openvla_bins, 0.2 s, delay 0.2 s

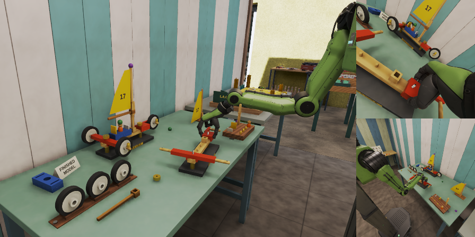R 145 79 1125, -2 95 32, -93 -14 34, 42, tips 16 18 125, 24 75 125, 6 75 125, -10 43 55. Base. Camera 493, 3 -95 -31

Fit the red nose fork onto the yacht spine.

128 128 128 128 128 128 114 126 101 135 129 142 131 128 141 132 128 128 128 128 128 128
